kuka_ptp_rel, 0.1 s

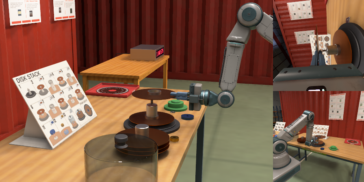R joints 8 50 17 126 -7 -84 78, 655 88 138, 98 18 0, 0 0 -100, 2. Torso joints 569. Base. Camera 65 1544 547, 45 -86 -24, -88 -47 0

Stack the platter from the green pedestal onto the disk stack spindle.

PTP_REL {A1 -0.76, A2 0.47, A3 0.44, A4 -0.40, A5 0.92, A6 -0.17, A7 -0.53}
GRIP(0.0)
